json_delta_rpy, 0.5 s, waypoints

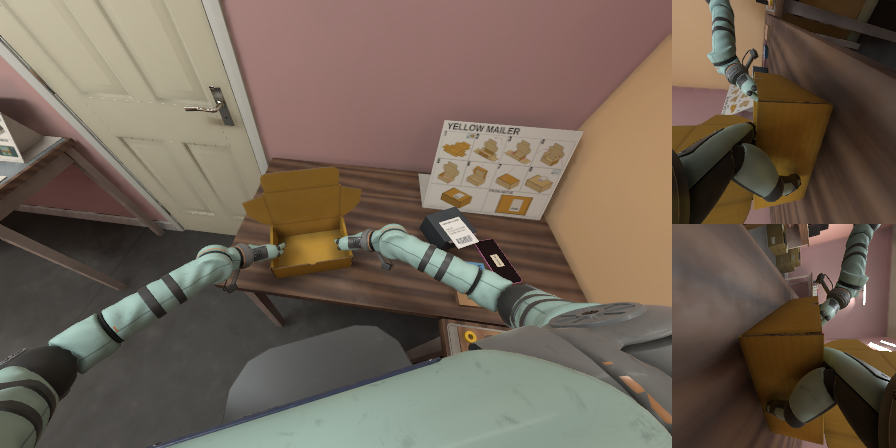R 445 -137 823, 61 3 -79, 9 99 11, 4, tips 12 23 103, 16 39 104, 4 40 105. L 464 80 834, 61 -12 -79, 7 99 -11, 15, tips 12 -26 103, 17 -53 105, 3 -54 105. Base. Head -14 52. Camera 85 -18 1454, 56 -15 -81, -24 -97 1

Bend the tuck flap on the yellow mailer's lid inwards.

{"right": {"position": {"x": 0.9, "y": -0.1, "z": -4.1}, "rotation": {"roll": 0.1, "pitch": -0.6, "yaw": 0.2}, "grip": 0.00, "thumb": {"thumb_x": 1.4, "thumb_y": 18.2, "thumb_z": -5.9}, "index": {"index_x": 0.2, "index_y": -10.9, "index_z": -5.0}, "middle": {"middle_x": 0.0, "middle_y": -7.1, "middle_z": -4.0}}, "left": {"position": {"x": -3.0, "y": 2.9, "z": 100.3}, "rotation": {"roll": -6.3, "pitch": 8.6, "yaw": 14.8}, "grip": 0.41, "thumb": {"thumb_x": 1.0, "thumb_y": 8.7, "thumb_z": 0.9}, "index": {"index_x": 1.0, "index_y": -9.9, "index_z": 1.0}, "middle": {"middle_x": 0.0, "middle_y": -7.8, "middle_z": 0.0}}, "base": {"forward": 0.1, "left": 0.0, "turn_left": 0.0}}
